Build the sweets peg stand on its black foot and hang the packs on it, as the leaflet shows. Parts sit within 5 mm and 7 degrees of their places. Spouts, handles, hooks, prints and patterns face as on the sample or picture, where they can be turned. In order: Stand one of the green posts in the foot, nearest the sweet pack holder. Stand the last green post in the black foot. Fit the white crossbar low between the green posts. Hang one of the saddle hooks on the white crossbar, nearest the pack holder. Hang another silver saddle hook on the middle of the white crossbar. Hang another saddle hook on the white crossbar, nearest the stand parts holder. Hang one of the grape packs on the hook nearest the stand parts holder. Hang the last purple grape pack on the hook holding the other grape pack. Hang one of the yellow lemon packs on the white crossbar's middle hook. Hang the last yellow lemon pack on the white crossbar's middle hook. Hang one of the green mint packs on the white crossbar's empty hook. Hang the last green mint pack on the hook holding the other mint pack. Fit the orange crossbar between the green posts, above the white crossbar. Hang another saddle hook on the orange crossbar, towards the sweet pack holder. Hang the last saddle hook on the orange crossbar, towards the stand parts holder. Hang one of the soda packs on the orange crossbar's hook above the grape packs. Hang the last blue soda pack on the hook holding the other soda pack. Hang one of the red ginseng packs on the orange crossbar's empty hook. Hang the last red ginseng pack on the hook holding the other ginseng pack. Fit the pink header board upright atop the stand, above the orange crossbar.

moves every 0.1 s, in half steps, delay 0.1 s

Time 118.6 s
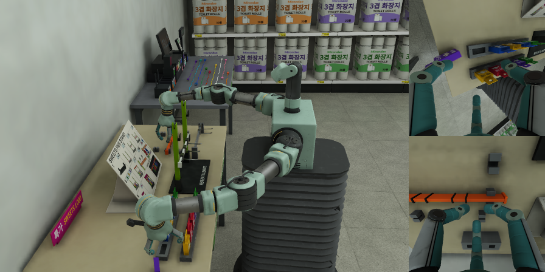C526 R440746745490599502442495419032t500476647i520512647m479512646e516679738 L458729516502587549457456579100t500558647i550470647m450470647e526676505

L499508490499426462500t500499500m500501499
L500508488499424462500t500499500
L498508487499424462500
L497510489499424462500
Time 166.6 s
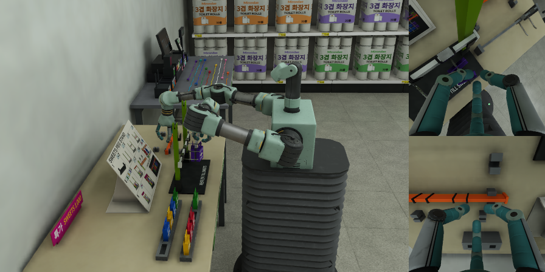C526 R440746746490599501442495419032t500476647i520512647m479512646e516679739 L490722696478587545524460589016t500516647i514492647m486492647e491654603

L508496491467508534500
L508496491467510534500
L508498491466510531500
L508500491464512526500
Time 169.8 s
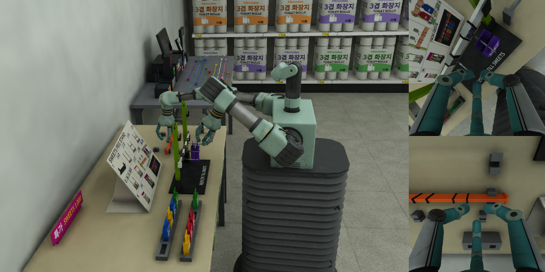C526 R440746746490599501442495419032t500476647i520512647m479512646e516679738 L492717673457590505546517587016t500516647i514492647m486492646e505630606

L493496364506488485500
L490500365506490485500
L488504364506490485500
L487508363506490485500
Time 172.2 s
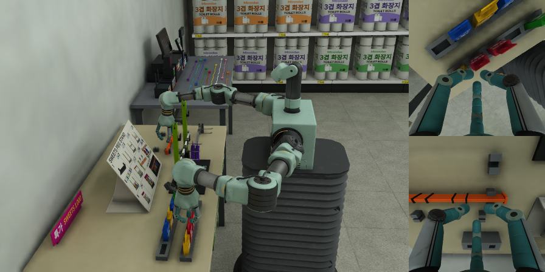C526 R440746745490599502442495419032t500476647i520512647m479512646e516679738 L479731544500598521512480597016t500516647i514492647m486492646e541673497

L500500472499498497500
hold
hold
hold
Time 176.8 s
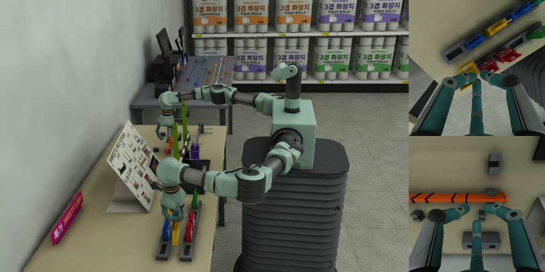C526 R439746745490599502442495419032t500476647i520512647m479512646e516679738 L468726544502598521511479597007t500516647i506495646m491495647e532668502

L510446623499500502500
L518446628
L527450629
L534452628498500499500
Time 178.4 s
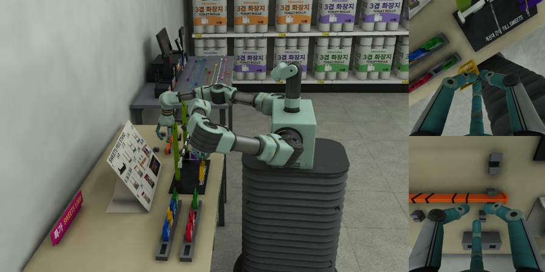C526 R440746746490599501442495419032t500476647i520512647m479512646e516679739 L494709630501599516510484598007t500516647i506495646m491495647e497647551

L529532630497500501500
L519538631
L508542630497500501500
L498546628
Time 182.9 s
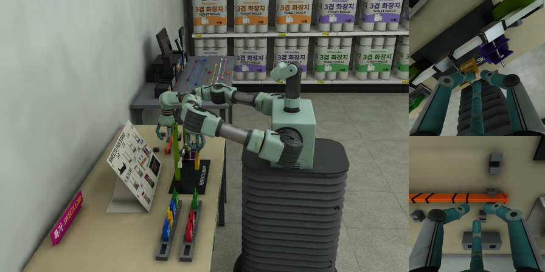C526 R440746746490599501442495419032t500476647i520512647m479512646e516679739 L485724678503599510512489599014t500516647i511492646m486492647e491656603

L510490487490520538500
L510494487490520538500
L510494487490520541500
L510496487490520541500
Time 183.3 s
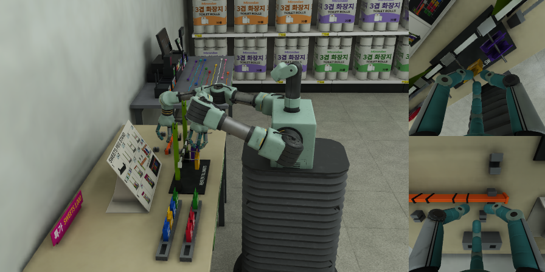C526 R440746746490599501442495419032t500476647i520512647m479512646e516679739 L486722677480598505526500597016t500516647i514492646m486492646e495646606

L510496487490520541500
L510498487490520541500m501500500
L510500487491520539500
L509504489491518539500
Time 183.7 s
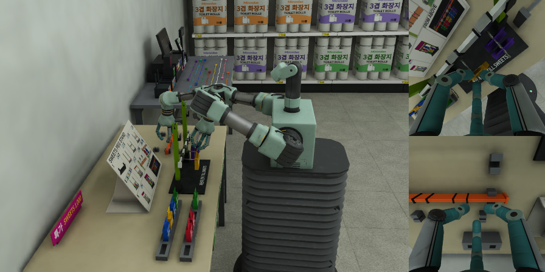C526 R440746746490599501442495419032t500476647i520512647m479512646e516679739 L487722675461592503534512593016t500516647i514492646m486492646e499641609

L510506490490518538500
L510508490490518538500
L508508491491518536500
L505510491492514530500
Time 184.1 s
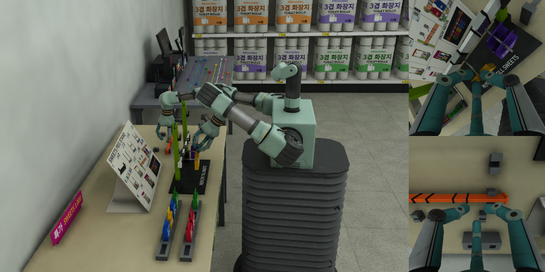C526 R440746746490599501442495419032t500476647i520512647m479512646e516679739 L487723673440580503540527587016t500516647i514492646m486492646e506635617

L496512495496510519500
L486512496
L478508499
L472502500
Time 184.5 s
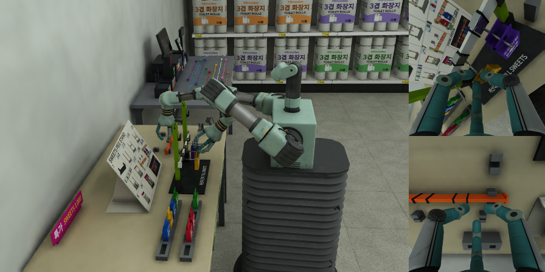C526 R440746746490599501442495419032t500476647i520512647m479512646e516679738 L486725673432573505542534584016t500516647i514492646m486492646e507636620

L472498500
L477496500499500502500
L485496498
hold
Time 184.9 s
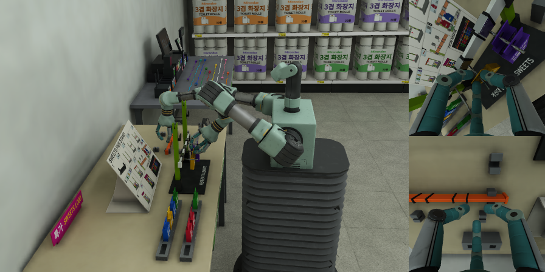C526 R440746746490599501442495419032t500476647i520512647m479512646e516679739 L481725673432573504542534584016t500516647i514492646m486492646e506637619

hold
hold
hold
hold
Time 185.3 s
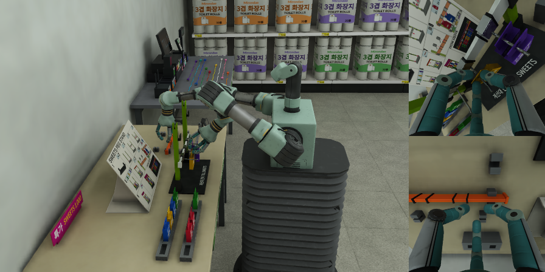C526 R440746746490599501442495419032t500476647i520512647m479512646e516679739 L481725673431573504542535584016t500516647i514492646m486492646e506637619

hold
hold
hold
hold
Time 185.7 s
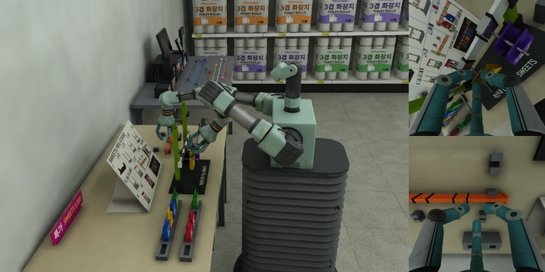C526 R440746746490599501442495419032t500476647i520512647m479512646e516679739 L481725673431573504542534584016t500516647i514492646m486492646e506637619

L496498502501498498500
L491498504
L491498504
L495496501
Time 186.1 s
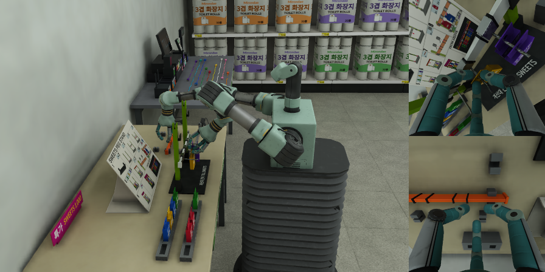C526 R440746746490599501442495419032t500476647i520512647m479512646e516679739 L480725674432573504541534584016t500516647i514492646m486492646e505637619

L505492499
L518486497
L530468492
L533456482501500498500
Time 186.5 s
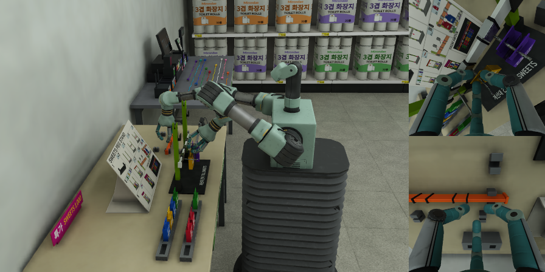C526 R440746746490599501442495419032t500476647i520512647m479512646e516679739 L480724674432573504541534584016t500516647i514492646m486492646e506636619

L526454459502498497500
L512464431504496493500
L500476401504494489500
L495482381506492485500
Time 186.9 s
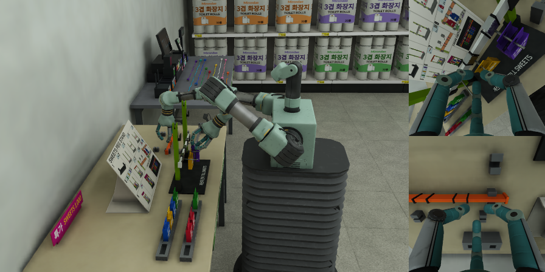C526 R440746746490599501442495419032t500476647i520512647m479512646e516679739 L484718667434575504541532585016t500516647i514492646m486492646e506630609

L492488370507492481500
L493494369508490479500
L491500368509490477500
L488506368509488477500e488516341
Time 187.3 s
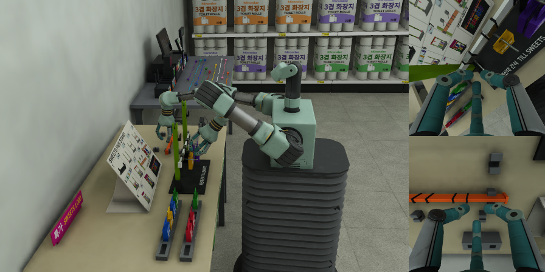C526 R440746746490599501442495419032t500476647i520512647m479512646e516679739 L483716646442581505540524588016t500516647i514492646m486492646e502629585

L484512368510488475500
L480518371508488474500
L474522372510486471500
L469524374510486471500
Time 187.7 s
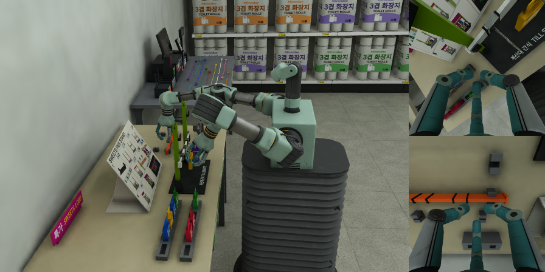C526 R440746746490599501442495419032t500476647i520512647m479512646e516679739 L481719625453588506537513592016t500516647i514492646m486492646e502633557

L464526375514484469500
L457528378514484469500
L452528380515484467500
L448528382513484466500e534578397
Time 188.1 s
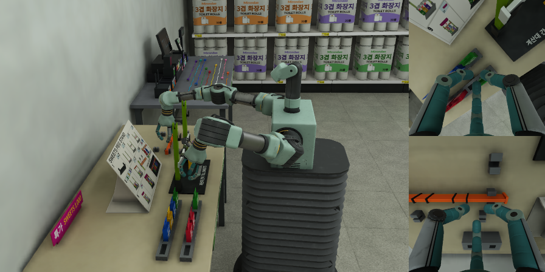C526 R440746746490599501442495419032t500476647i520512647m479512646e516679739 L475724604469595509530500596016t500516647i514492646m486492646e509644532

L444528385514484464500
L442528388513482461500
L443524398514484464500
L449518413512486468500
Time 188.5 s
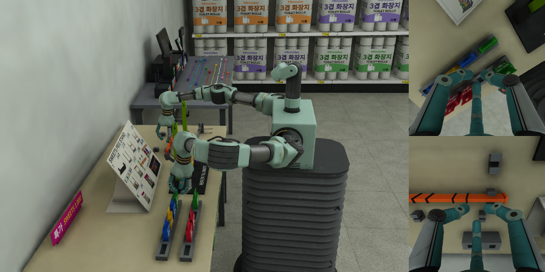C526 R440746745490599501442495419032t500476647i520512647m479512646e516679739 L466729585489598516519487597016t500516647i514492646m486492646e514655520

L463512437509490477500e492536493
L476508458506492485500e488532500
L489502480502496492500
L496500491
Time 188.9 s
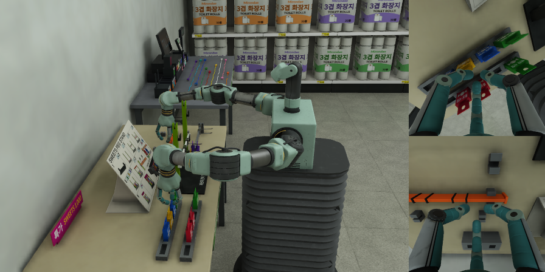C526 R440746745490599501442495419032t500476647i520512647m479512646e516679739 L460732575501598521510479597016t500516647i514492646m486492646e514661518

hold
hold
hold
hold
hold
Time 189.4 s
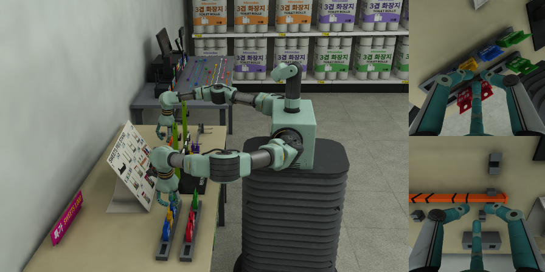C526 R440746746490599501442495419032t500476647i520512647m479512646e516679739 L460732574502598521510479597016t500516647i514492646m486492646e513661518

L502498504
hold
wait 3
L500502504
L496508507
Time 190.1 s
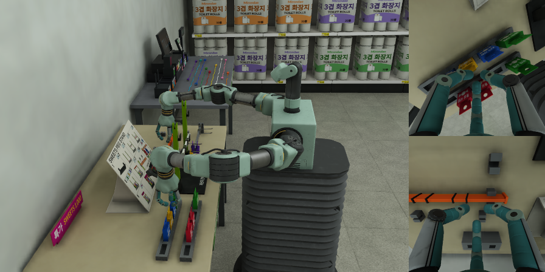C526 R440746746490599501442495419032t500476647i520512647m479512646e516679739 L460732574502598521510479597016t500516647i514492646m486492646e513661519

L494520510
L494528510
L496530507
L499524502
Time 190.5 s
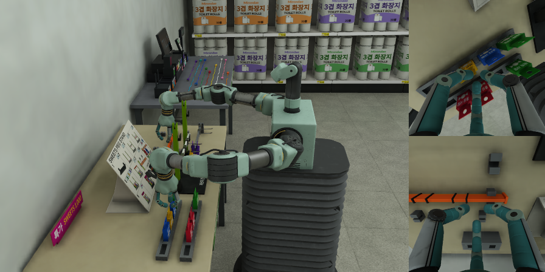C526 R440746746490599501442495419032t500476647i520512647m479512646e516679739 L459735576502598521510479597016t500516647i514492646m486492646e511662520

L502514501
hold
hold
hold
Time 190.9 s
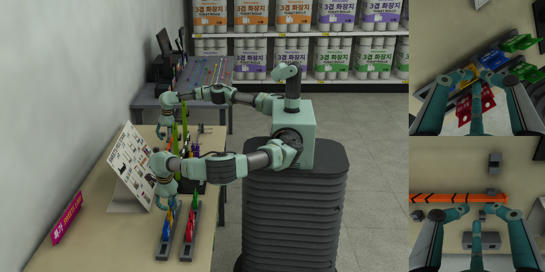C526 R440746746490599501442495419032t500476647i520512647m479512646e516679739 L458739576502598521510479597016t500516647i514492646m486492646e511664520

Li497502500m503502500
hold
Lm503502500
Li497502500m503502500
Li497502500m503502500
Li497502500m503502500
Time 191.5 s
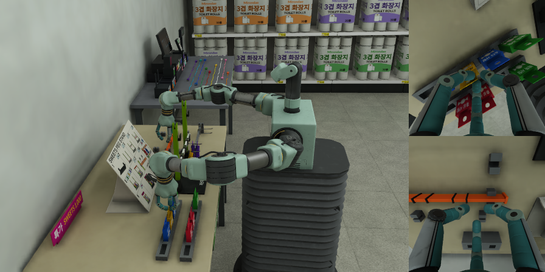C526 R440746746490599501442495419032t500476647i520512647m479512646e516679739 L458739576502598521510479597010t500516647i510494646m490494647e511664520

Li497502500
Li498501500
Li498501500m502501500
Li497501500m503502500
Li496501499m504502499
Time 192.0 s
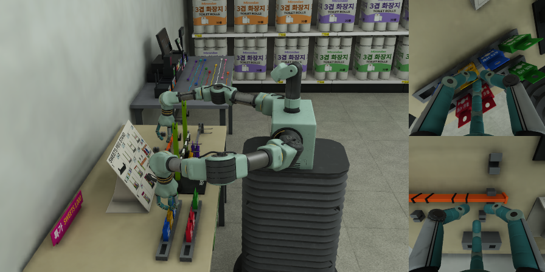C526 R440746746490599501442495419032t500476647i520512647m479512646e516679739 L458739576502598521510479597007t500516647i508496647m492496647e511664520

Li495501499m505502498
L503498499i495501498
Lm504500498
Li497499498m504499498
L503496499
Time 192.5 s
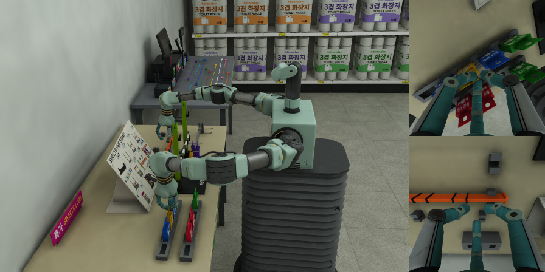C526 R440746746490599501442495419032t500476647i520512647m479512646e516679739 L458739576502598521510479597005t500516647i507496647m492496647e511664520

L502488501
L504476500
L509460501
L522450499
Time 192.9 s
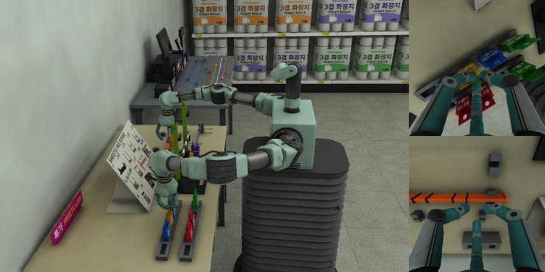C526 R440746745490599501442495419032t500476647i520512647m479512646e516679739 L459736576502598521510479597006t500516647i508495647m493495647e511662520

L544448495
L564448498
L564444514
L553436535
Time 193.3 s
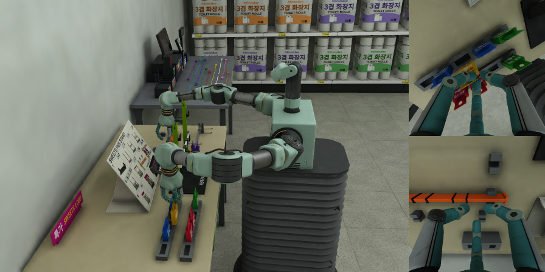C526 R440746745490599501442495419032t500476647i520512647m479512646e516679739 L467728576502598521510479597006t500516647i508495647m493495647e517659515

L543426562497502501500
L544418581e482444543
L548418592496500500500
L557424597
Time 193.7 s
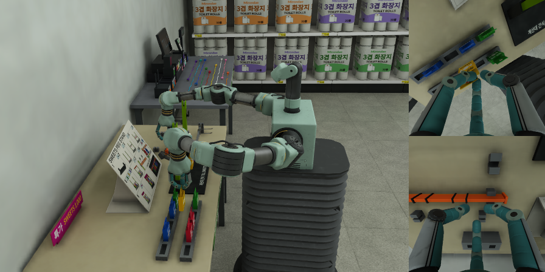C526 R440746745490599501442495419032t500476647i520512647m479512646e516679739 L473715587502598519510480598006t500516647i508495647m493495647e516651520

L563438603
L568452606497500501500
L568468611497500501500
L568482613
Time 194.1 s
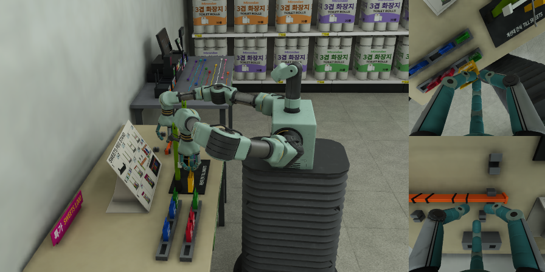C526 R440746746490599501442495419032t500476647i520512647m479512646e516679739 L484706605501598517510483598006t500516647i508495647m493495647e511643530

L565496616498500499500e456468597
L559508617498500499500
L553518621497500501500
L545528623497500501500
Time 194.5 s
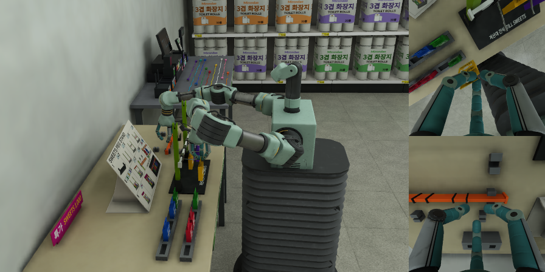C526 R440746746490599501442495419032t500476647i520512647m479512646e516679739 L493707625501599516510484598006t500516647i508495647m493495647e504638547

L533534623497500501500
L524538622
L515542622498500499500
L508544622
